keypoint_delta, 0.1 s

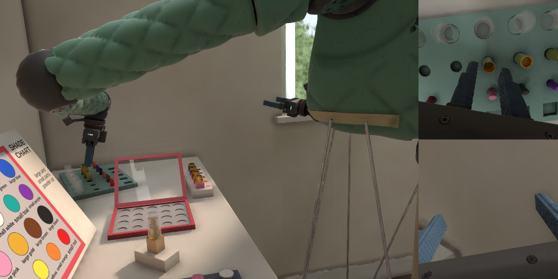R 262 152 1446, -79 -17 58, 59 -1 80, 110. L -430 293 1129, -25 97 -5, -18 1 98, 27. Base. Camera 1155, -1 20 98, 100 5 0

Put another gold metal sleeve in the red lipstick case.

R500500500 L497505500499499501499499501 B500500500
